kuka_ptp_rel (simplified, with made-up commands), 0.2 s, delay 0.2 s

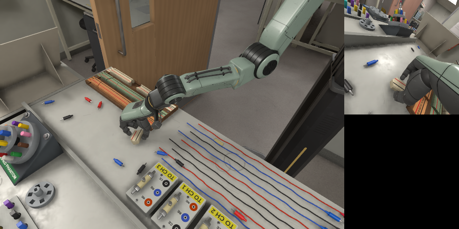R joints -57 21 74 -26 -69 48, 484 485 27, 0 0 -100, 98 22 0, 24, tips 20 26 148, 20 86 150, 8 52 90, -13 48 80. Torso joints 817. Base. Camera 149 853 637, 32 -62 -72, -87 -49 3

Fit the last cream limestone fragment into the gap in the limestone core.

PTP_REL {A1 0.00, A2 0.03, A3 -0.07, A4 -0.01, A5 0.02, A6 0.01}
GRIP(15.3)
SET_thumb({thumb_x 0.1, thumb_y 1.7, thumb_z 0.0})
SET_index({index_x 1.1, index_y -2.5, index_z 0.0})
